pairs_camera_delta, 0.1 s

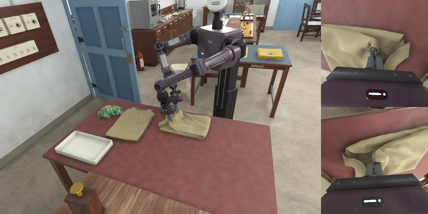R 127 33 1513, 15 98 15, 88 -6 -48, 4. L 79 100 1417, 30 84 44, -87 6 48, 4. Base. Camera 932, -7 -83 -55

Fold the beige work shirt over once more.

R: position x=-12 y=+5 z=+11 rotation rx=-0.4 ry=+0.7 rz=-1.0 grip=+2 | L: position x=-13 y=+6 z=+10 rotation rx=-0.5 ry=+0.6 rz=-0.8 grip=-2 | base forward=+0 left=+0 turn_left=+0.0
